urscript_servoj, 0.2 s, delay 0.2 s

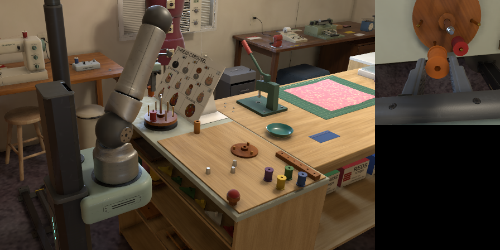R joints -21 34 43 93 -25 63 70, 378 420 182, 0 0 -100, 0 -100 0, 31. Torso joints 565. Base. Camera -342 -1039 786, 48 76 -44, 85 -52 3
servoj([-0.3661, 0.5889, 0.7463, 1.6213, -0.4349, 1.1053, 1.2227])
rq_move(184)
set_torso([0.565])
set_base([0.000, 0.000, 0.0000])

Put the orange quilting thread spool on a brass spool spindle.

servoj([-0.3867, 0.6072, 0.7371, 1.6036, -0.4434, 1.1019, 1.2331])
rq_move(255)
